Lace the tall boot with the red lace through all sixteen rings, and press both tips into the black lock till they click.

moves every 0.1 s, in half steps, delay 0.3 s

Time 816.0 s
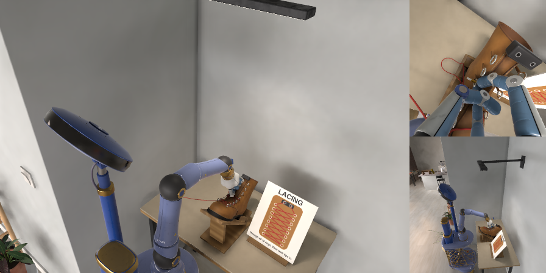C536 R541793550527590534578500438014t500527600i508504633m492504633e475716468

Ri509507499m490506499
R500498500t500483508i505504499m495504499
R499498502t500486507i502501500m499501500
R498494499t500487507
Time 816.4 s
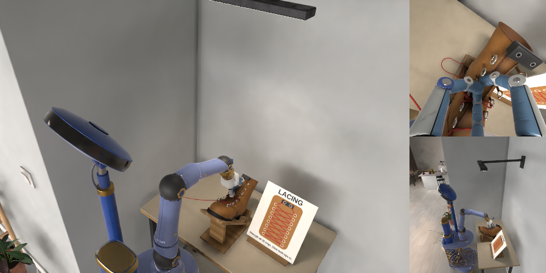C536 R541793550527590534578500438010t500493627i514508632m486508632e474716468

R496486494t500495502i499499500
R495480491t500501499
R494480493
R496482494t500503499
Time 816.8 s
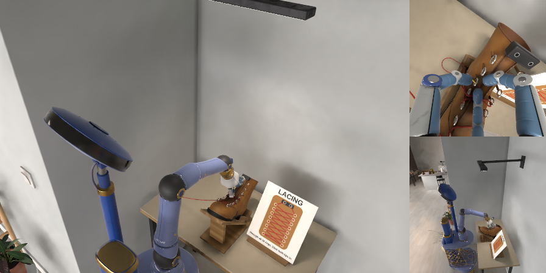C536 R541791549527590534578500438022t500479634i516509632m485509632e474716467

R496484494
R497490497t500501500
hold
hold
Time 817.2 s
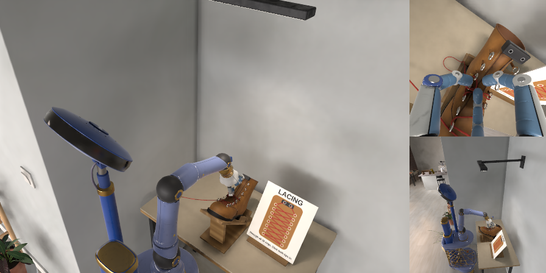C536 R540788548527590534578500438019t500482633i515509632m485509632e472715465

hold
hold
hold
hold
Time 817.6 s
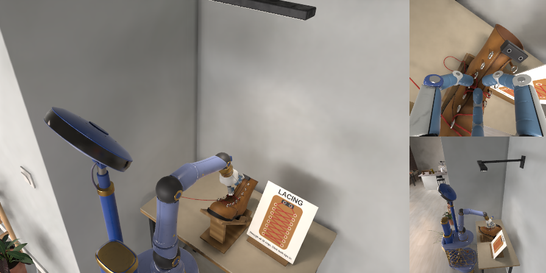C536 R540787548527590534578500438019t500483633i515509632m485509632e472715465

hold
hold
hold
hold
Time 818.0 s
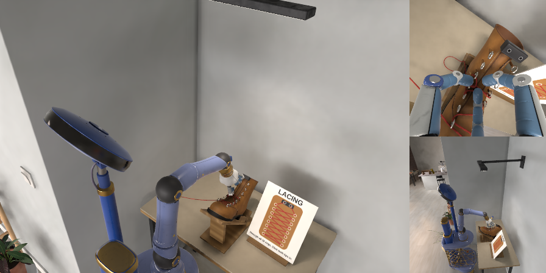C536 R540787548527590534578500438019t500483633i515509632m485509632e472715465

hold
hold
hold
hold
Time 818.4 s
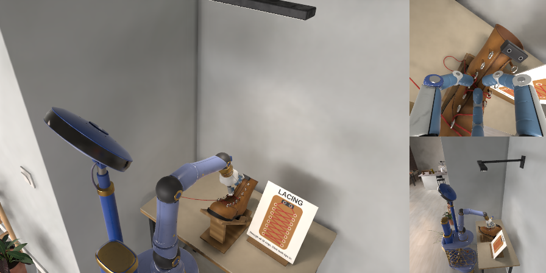C536 R540787548527590534578500438019t500483633i515509632m485509632e472715465

hold
hold
hold
hold
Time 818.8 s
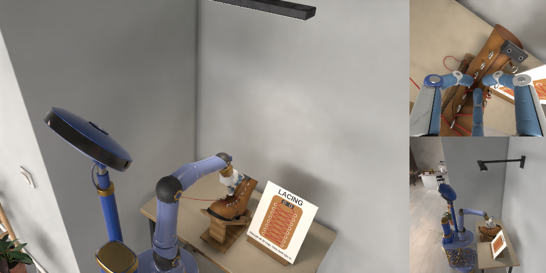C536 R540787548527590534578500438019t500483633i515509632m485509632e472715465

hold
hold
hold
hold
